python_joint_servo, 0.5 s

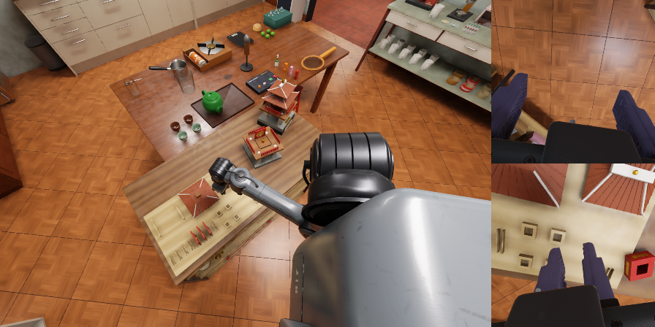R joints -15 -4 22 112 -3 -91 -3, 326 -379 960, 6 -6 -100, -28 -96 4, 22. L joints -1 -4 43 111 -7 -107 -36, 320 480 1028, 0 0 -100, 0 -100 0, 94. Torso joints 656. Base. Head -80 60. Camera 172 -65 1772, 9 -49 -87, -98 -18 0
right.servo_j([-0.269, -0.075, 0.386, 1.946, -0.053, -1.594, -0.053])
right.gripper.move(0.022)
left.servo_j([-0.018, -0.068, 0.747, 1.932, -0.129, -1.876, -0.626])
left.gripper.move(0.094)
torso.move(0.656)
base.move(0.000, 0.000, 0.000)
head.move(-1.390, 1.049)

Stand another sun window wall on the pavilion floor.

right.servo_j([-0.222, 0.028, -0.014, 1.841, 0.162, -1.601, 0.429])
left.servo_j([-0.017, -0.068, 0.748, 1.933, -0.129, -1.876, -0.627])
head.move(-1.388, 1.050)
